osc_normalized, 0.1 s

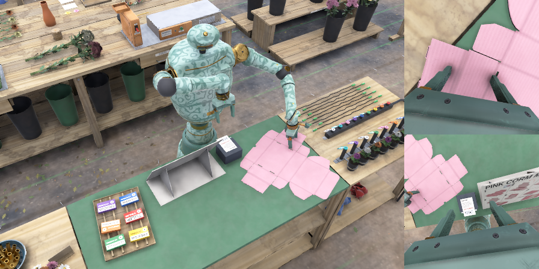R 373 -51 355, 25 0 -97, 0 -100 0, 80. L 480 395 17, 18 11 -98, 51 -86 0, 89. Base. Camera 1448 -807 1632, -59 34 -73, 50 86 -1

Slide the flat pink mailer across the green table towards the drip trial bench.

[0.000, 0.000, 0.000, 0.000, 0.000, 0.000, -0.45, -0.048, 0.039, 0.000, 0.000, 0.000, 0.038, -0.63, 0.000, 0.000, 0.000]
